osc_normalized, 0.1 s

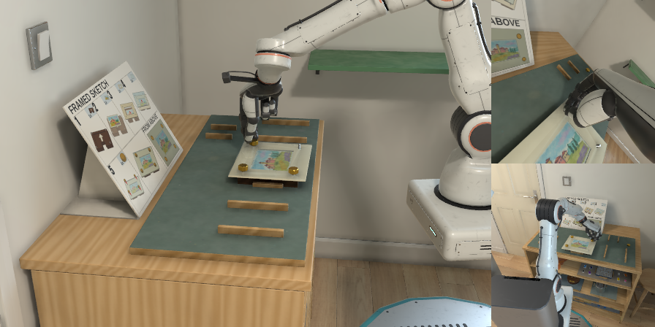R 592 -225 77, 1 -1 -100, 13 -99 1, 0, tips 33 62 172, 33 78 177, 9 85 178, -15 61 79, -31 59 72. Base. Camera 708 1332 664, -6 -92 -39, -100 7 -1

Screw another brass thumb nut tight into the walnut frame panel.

[0.000, 0.000, 0.000, 0.000, 0.000, 0.000, 1.00, 0.011, -0.029, 0.013, 0.002, 0.017, 0.005, 0.000, 0.025, 0.009, 0.000, 0.000, 0.000, 0.000, 0.000, 0.000, 0.000, 0.000, 0.000]
